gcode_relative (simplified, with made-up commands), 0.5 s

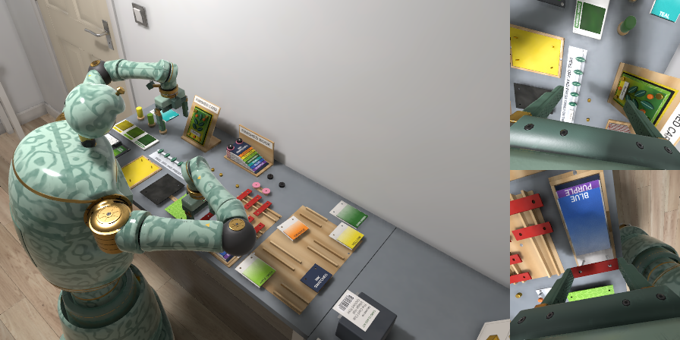R 377 -136 67, 0 -1 -100, -94 -35 0, 80. L 456 302 160, 1 1 -100, 94 34 1, 110. Base. Camera 86 -1009 1096, 36 65 -67, 87 -49 0

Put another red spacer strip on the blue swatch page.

T1 G91 G1 X-0.4 Y-0.1 Z-10.9 A0.0 B0.0 C0.0 S74.6
